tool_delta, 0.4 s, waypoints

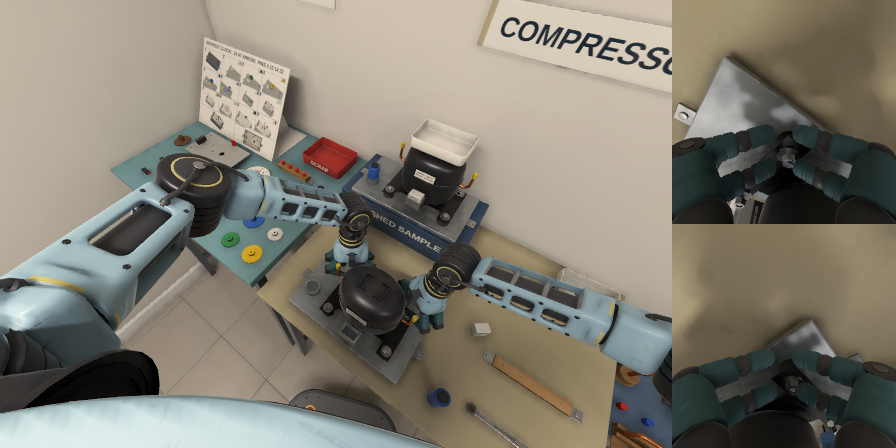R 187 667 225, -15 99 -4, 27 0 -96, 15, tips 19 -15 109, 19 15 109, -19 19 109, -19 -15 109. L 34 664 326, 0 99 -15, 100 0 2, 14, tips 19 15 109, 19 -15 109, -19 -15 109, -19 16 109. Base. Camera 1494, 0 81 59, 100 0 0

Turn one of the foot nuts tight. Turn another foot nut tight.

R507514499500501500501i500500500m500495500r500500501 L512511500500500500500t500500500i500500500m500500500r500499500 B500501502
